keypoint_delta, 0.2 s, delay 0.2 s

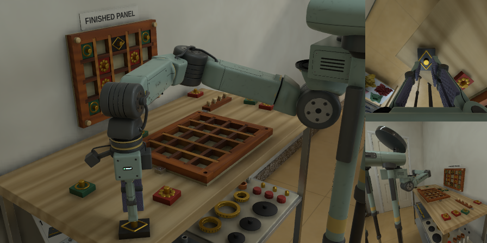R -121 487 709, 0 100 0, -10 0 100, 25. Base. Camera 548, -1 38 93, 100 3 0

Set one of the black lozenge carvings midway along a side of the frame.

R500520500500500500500500500 B500500500
